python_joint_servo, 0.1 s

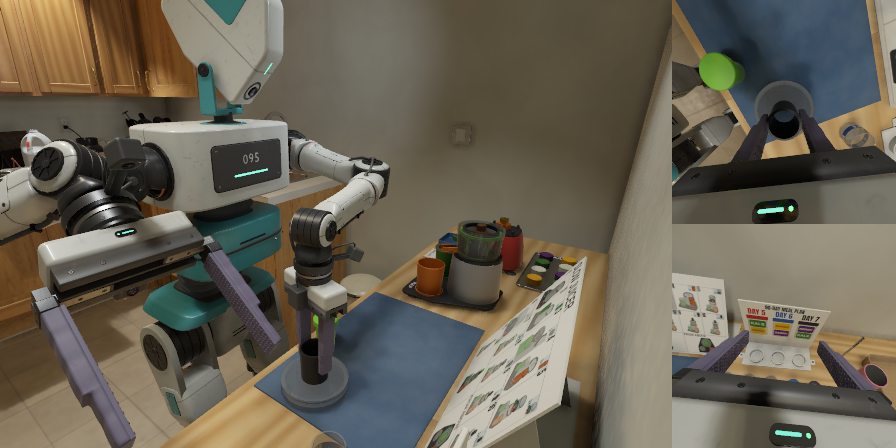R joints 2 78 18 127 -122 70 40, 518 -422 303, 82 -7 -57, -9 -100 0, 128. L joints 83 -8 -93 75 -96 86 155, 405 -117 69, 0 0 -100, 95 -31 0, 55. Torso joints 387. Base. Camera 750 -573 531, -52 79 -33, 83 55 1
right.servo_j([0.040, 1.367, 0.316, 2.208, -2.131, 1.216, 0.691])
right.gripper.move(0.128)
left.servo_j([1.450, -0.139, -1.624, 1.309, -1.674, 1.504, 2.708])
left.gripper.move(0.055)
torso.move(0.387)
base.move(0.000, 0.000, 0.000)

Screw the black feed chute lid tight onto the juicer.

left.servo_j([1.452, -0.139, -1.622, 1.309, -1.672, 1.506, 2.707])
left.gripper.move(0.048)
